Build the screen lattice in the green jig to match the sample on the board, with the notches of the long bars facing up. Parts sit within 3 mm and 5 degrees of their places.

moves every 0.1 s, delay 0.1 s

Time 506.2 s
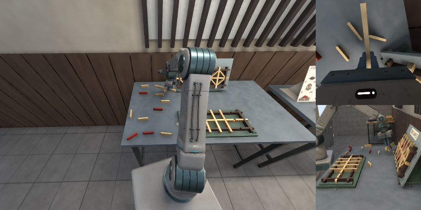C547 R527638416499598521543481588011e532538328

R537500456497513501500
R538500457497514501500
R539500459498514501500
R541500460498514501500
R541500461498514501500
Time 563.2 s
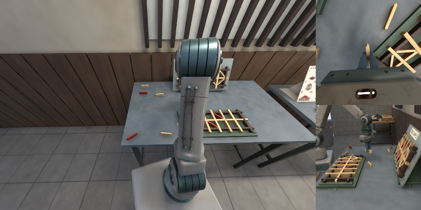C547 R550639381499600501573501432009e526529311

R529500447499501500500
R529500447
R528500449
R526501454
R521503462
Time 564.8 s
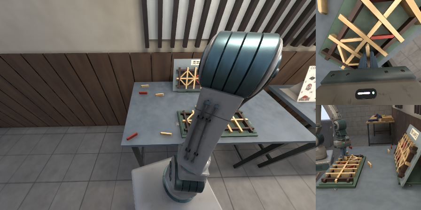C547 R570644345499600500573501431009e532523295

R500506500
R500506500
hold
R500502500
hold
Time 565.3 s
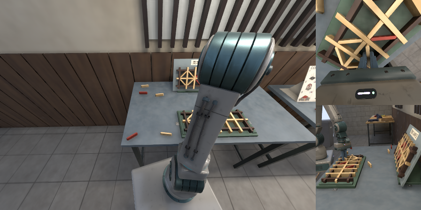C547 R570646345499600500573501431009e533524297

hold
hold
R500505500
R500511500
R500512500
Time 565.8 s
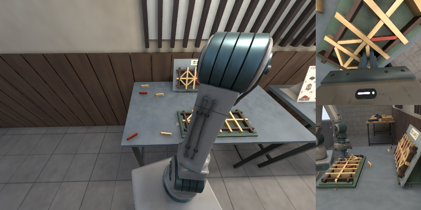C547 R570648345499600500572501431009e533525299

R500509500500500500510
R500504500501500500509
hold
hold
R500498500
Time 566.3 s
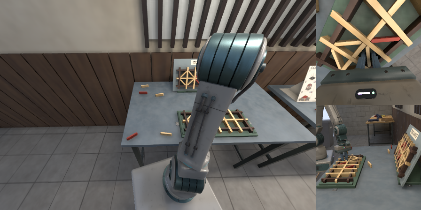C547 R570651345499600501572501431018e534525301

R500490500
R499479499
R494472500500501500500
R485472501
R471482503499502500500
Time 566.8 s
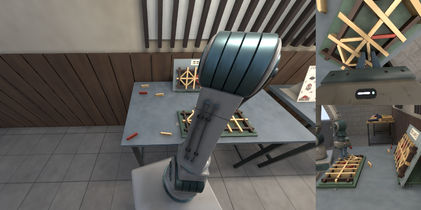C547 R568641345499600501572501430018e532523291

R457492503500502500506
R448499503500503500500
R445500502
R445500500500502500500
R444500499500502500500
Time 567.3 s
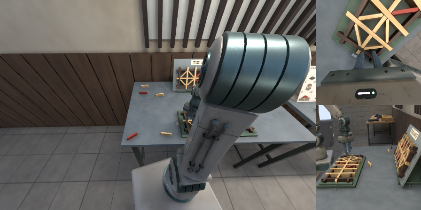C547 R541639345500600501569500427024e528521282

R444500498500503501500
R445500496500503501500
R446500495500503501500
R445500493500502500500
R445500492500502501500
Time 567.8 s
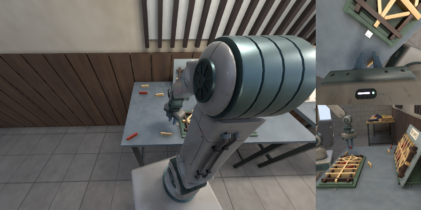C547 R516639343500600501566500425024e526521280

R445500490500503501500
R446500489500503501500
R446500487
R446500486500502501500
R447500485500503501500
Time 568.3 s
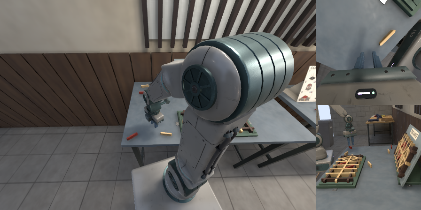C547 R489639337500600501563500422024e521521281

R447500483500503501500
R448501482499503501500
R454503483
R462505485500502500500
R473507489500502500500
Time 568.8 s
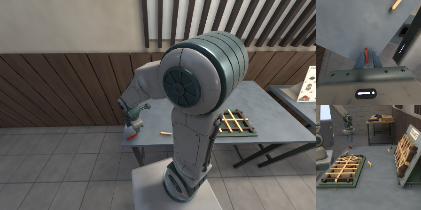C547 R464640328500600500559500419024e514522286

R483508492
R492505497
R498502499500500501500
R500500500
hold
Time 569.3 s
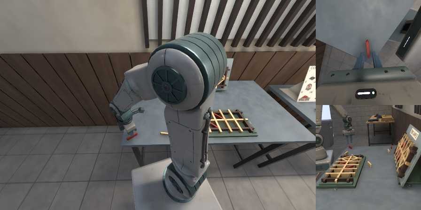C547 R461642327500600500558500419024e511523288

hold
hold
R500510501
R500520501
R500526500
R501524499
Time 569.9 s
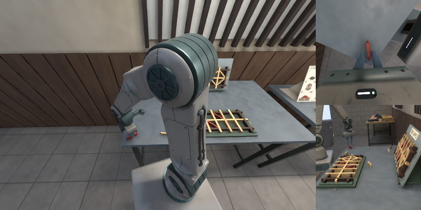C547 R461649327500600500558500419024e507524292

R501519499
R500513500
hold
R500502500
R500500500
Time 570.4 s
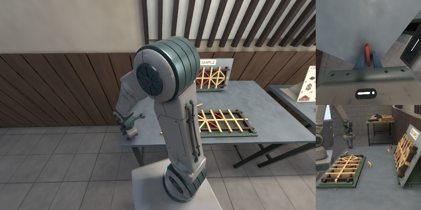C547 R461654327500600500558500418024e504526296

R500500500500500500476
hold
hold
hold
R500494500
R500484500
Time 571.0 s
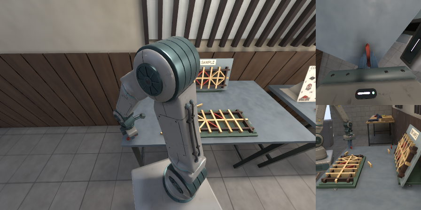C547 R461654327500600500558500418009e504526295

R501474501
R503468501
R510470503
R522477506500499500500
R537486510500498500500
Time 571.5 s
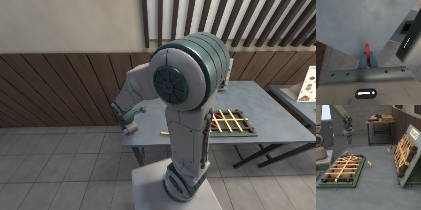C547 R466640329499600500559501419009e514522286

R550494514500498499500
R557499515500498499500
R559500516500498499500
R560500516500497500500
R561500516
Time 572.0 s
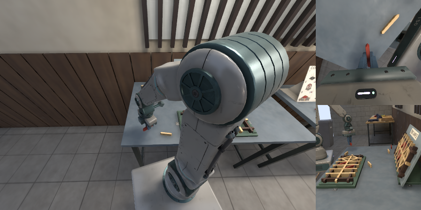C547 R494639336499600500562501422009e523521279

R561501516500498499500
R560500516500498499500
R560500516500497499500
R560500516500497499500
R561500516
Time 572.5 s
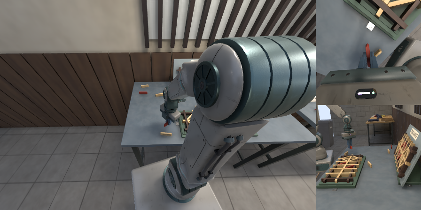C547 R521639343499600500565501424009e526521279

R560500516500498499500
R560500517500498499500
R561501517500497499500
R561501517
R561500516501498499500
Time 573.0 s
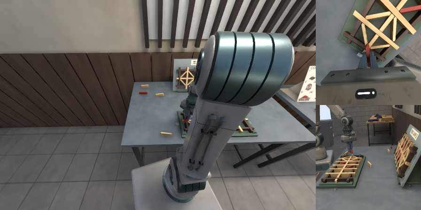C547 R551639351499600500568501427009e529522290

R560500516501497499500
R560500516500497499500
R555501515500498500500
R548502513500498500500
R536504510
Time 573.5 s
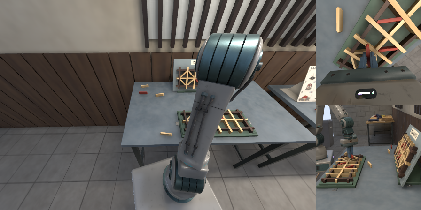C547 R579639359499600501571501430009e535527305

R524506507500498499500
R512506504
R505504501
R502502500
hold
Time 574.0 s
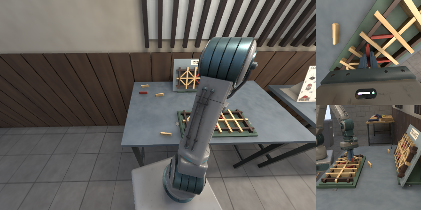C547 R586641361500600501572501431009e538529310

hold
hold
R499504500
R499508500
R500509500
R500506500
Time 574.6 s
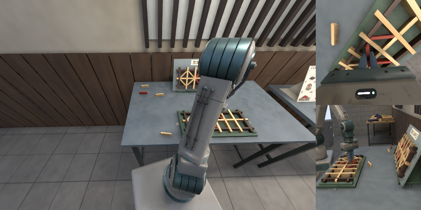C547 R586644361500600501572501431009e539530312

R500506500
R500506500
hold
R500502500
hold
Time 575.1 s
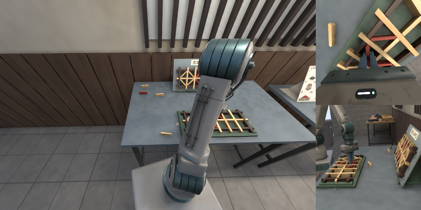C547 R586646361500600501572501431009e539530313

R500500500
hold
R500502500
R500509500
R500512500
R500510500
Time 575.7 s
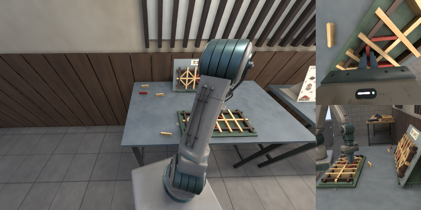C547 R586649361500600500572501431009e540531315

R500506500500500500510
R499503499500500500509
hold
hold
R500494500
